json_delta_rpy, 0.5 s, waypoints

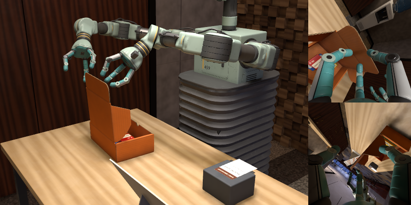R 627 -252 280, 43 62 -66, -90 32 -28, 106, tips 0 -61 146, 53 30 147, -53 30 147. L 623 -29 297, 81 -14 -58, 58 -1 81, 42, tips 0 29 146, 25 -14 146, -25 -14 146. Base. Camera 1233 1084 657, -56 -76 -34, -80 59 -1

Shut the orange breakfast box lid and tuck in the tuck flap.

{"right": {"position": {"x": -0.1, "y": -0.1, "z": 0.1}, "thumb": {"thumb_x": 0.0, "thumb_y": -0.7, "thumb_z": 0.7}, "index": {"index_x": 0.3, "index_y": 0.1, "index_z": 0.0}, "middle": {"middle_x": -0.3, "middle_y": 0.1, "middle_z": 0.0}}, "left": {"position": {"x": 25.1, "y": -0.2, "z": -19.6}, "rotation": {"roll": -1.9, "pitch": -9.6, "yaw": 2.4}, "thumb": {"thumb_x": 0.0, "thumb_y": 0.1, "thumb_z": 0.0}, "index": {"index_x": -0.4, "index_y": -0.4, "index_z": -0.1}, "middle": {"middle_x": -0.2, "middle_y": 0.0, "middle_z": -0.1}}, "base": {"forward": -0.1, "left": 0.1, "turn_left": 0.0}}
